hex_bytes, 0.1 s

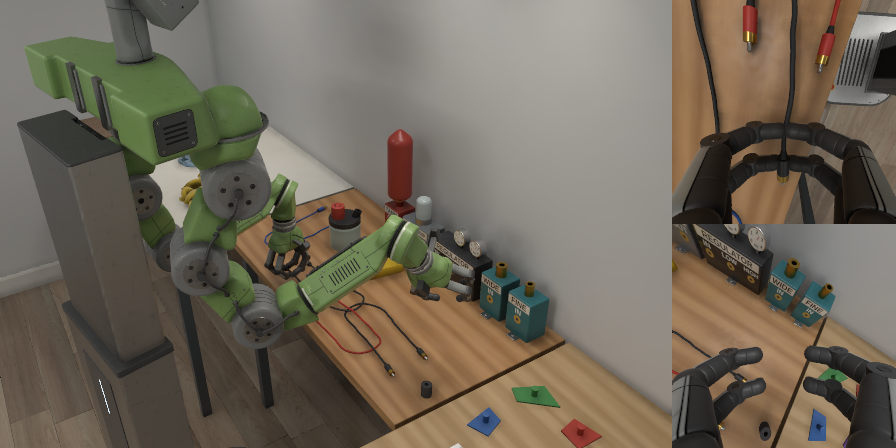R 211 872 1173, 50 79 37, 82 -29 -49, 40, tips 18 -28 131, 18 28 131, -18 28 131, -18 -28 131. L -173 1029 1492, 0 100 0, -75 0 -67, 0, tips 19 7 130, 18 -6 130, -18 -11 129, -18 11 128. Base. Camera 1061, -2 51 86, 100 5 0

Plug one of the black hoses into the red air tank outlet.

800800800800800800AEA8008008008008008008008008008008008008457E779887C83081CFFF800800800800800800800800800800800800800800800
